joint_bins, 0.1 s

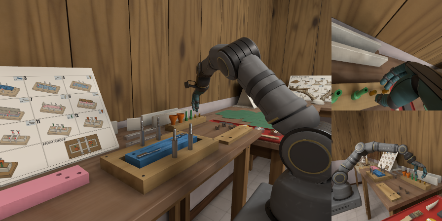R joints 2 39 -47 71 29 44 -2, 551 -311 70, 0 0 -100, 71 -70 0, 19, tips 12 24 105, 21 55 105, 6 55 105. Torso joints 416. Base. Camera 31 473 238, 67 -72 -18, -74 -68 -1

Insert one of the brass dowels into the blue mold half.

128 128 129 130 128 126 128 61 128 128 128 128 128 128 128 128 128 128 128 128 128
